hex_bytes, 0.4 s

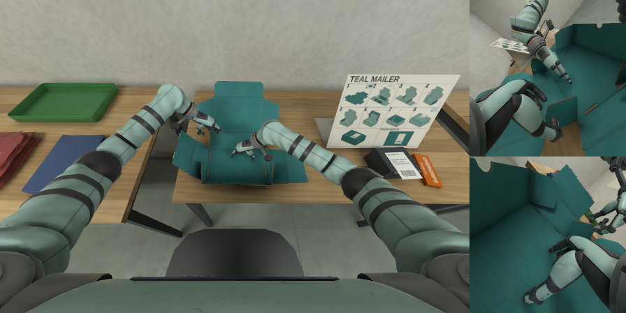R 32 584 363, -1 100 0, -98 -1 18, 59, tips 13 -10 102, 13 87 105, 5 37 63. L -105 505 428, 0 100 0, -100 0 -6, 21, tips 14 -16 91, 14 -63 92, 5 -36 63. Base. Head 0 52. Camera 595, 0 85 53, 100 0 0

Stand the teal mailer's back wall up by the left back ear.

80080080080080080073780C80C8088008008008008008007FD7FD890800800800D1F8057D97FA811851800800800800800800800800800
